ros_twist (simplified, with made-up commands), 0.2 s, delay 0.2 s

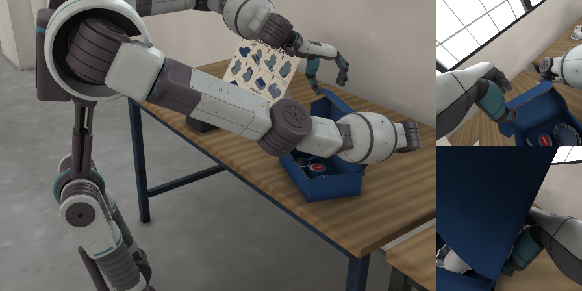R 783 -18 847, -26 26 -93, 9 97 24, 100, tips 21 -2 153, 30 118 155, 6 118 154. L 698 15 1126, 29 0 -96, -96 2 -29, 54, tips 21 -21 153, 30 -95 154, 6 -95 155. Base. Camera -28 -1406 1741, 22 86 -47, 97 -26 -2

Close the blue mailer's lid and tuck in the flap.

right_twist: {linear: {x: 0.000, y: 0.000, z: 0.000}, angular: {x: 0.00, y: 0.00, z: 0.00}}
right_gripper: {position: 0.100}
right_thumb: {thumb_x: 0.000, thumb_y: 0.000, thumb_z: 0.000}
right_index: {index_x: 0.000, index_y: 0.000, index_z: 0.000}
right_middle: {middle_x: 0.000, middle_y: 0.000, middle_z: 0.000}
left_twist: {linear: {x: 0.057, y: -0.002, z: -0.017}, angular: {x: 0.03, y: 0.74, z: 0.00}}
left_gripper: {position: 0.054}
left_thumb: {thumb_x: 0.000, thumb_y: 0.000, thumb_z: 0.000}
left_index: {index_x: 0.000, index_y: 0.000, index_z: 0.000}
left_middle: {middle_x: 0.000, middle_y: 0.000, middle_z: 0.000}
cmd_vel: {linear: {x: 0.000, y: 0.000}, angular: {z: 0.00}}
